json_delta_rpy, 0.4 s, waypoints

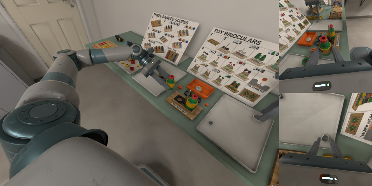R 685 -250 44, 0 1 -100, 98 -19 0, 44. L 575 191 72, 9 -86 -50, -99 -10 0, 48. Base. Camera 118 49 496, 53 41 -74, 61 -79 0

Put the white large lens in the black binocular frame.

{"right": {"position": {"x": -0.7, "y": -2.0, "z": -4.1}, "rotation": {"roll": -0.3, "pitch": 0.1, "yaw": 0.0}}, "left": {"position": {"x": 0.1, "y": 0.4, "z": 0.0}, "rotation": {"roll": -0.1, "pitch": -0.1, "yaw": 0.1}, "grip": 0.30}, "base": {"forward": -0.1, "left": 0.1, "turn_left": 0.0}}
